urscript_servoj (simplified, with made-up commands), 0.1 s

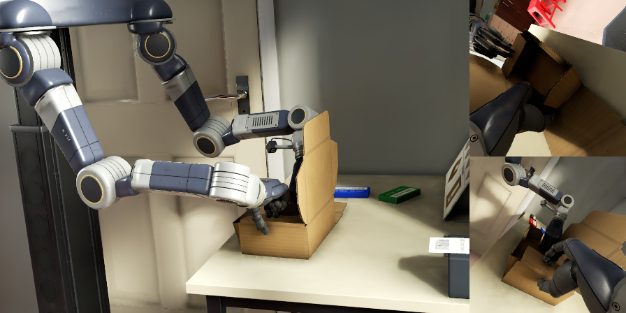R joints -6 36 7 55 59 -95 -92, 504 -4 79, -4 45 -89, -8 89 45, 33, tips 15 22 124, 24 70 126, 6 69 124, -10 40 67, -21 39 60. L joints 47 30 -52 78 51 -81 -90, 502 216 22, 25 16 -95, -5 99 15, 0, tips 17 -40 124, 21 -54 127, 3 -50 122, -10 -42 65, -22 -39 60. Torso joints 588. Base. Camera 1125 -1115 498, -52 83 -21, 85 51 -7
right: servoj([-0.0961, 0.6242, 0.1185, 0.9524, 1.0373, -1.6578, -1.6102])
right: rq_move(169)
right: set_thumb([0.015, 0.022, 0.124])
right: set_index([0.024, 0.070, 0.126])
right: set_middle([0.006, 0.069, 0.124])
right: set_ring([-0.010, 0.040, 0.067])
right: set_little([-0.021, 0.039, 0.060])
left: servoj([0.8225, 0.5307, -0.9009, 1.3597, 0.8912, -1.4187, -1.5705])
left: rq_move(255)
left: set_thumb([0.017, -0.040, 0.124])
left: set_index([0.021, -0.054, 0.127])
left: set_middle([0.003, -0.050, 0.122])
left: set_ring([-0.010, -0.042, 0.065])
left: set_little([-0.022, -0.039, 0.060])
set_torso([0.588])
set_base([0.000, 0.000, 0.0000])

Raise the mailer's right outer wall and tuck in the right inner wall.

right: servoj([-0.1179, 0.6361, 0.0670, 0.9864, 0.9462, -1.6372, -1.5456])
right: rq_move(208)
right: set_thumb([0.015, 0.029, 0.123])
right: set_index([0.024, 0.070, 0.125])
right: set_middle([0.006, 0.070, 0.125])
right: set_ring([-0.011, 0.040, 0.066])
right: set_little([-0.021, 0.039, 0.059])
left: servoj([0.8191, 0.5269, -0.8987, 1.3155, 0.8966, -1.3971, -1.5917])
left: rq_move(254)
left: set_thumb([0.018, -0.058, 0.117])
left: set_index([0.022, -0.058, 0.128])
left: set_middle([0.004, -0.042, 0.119])
left: set_ring([-0.010, -0.040, 0.067])
left: set_little([-0.021, -0.039, 0.060])
set_torso([0.587])
set_base([0.000, 0.000, -0.0004])
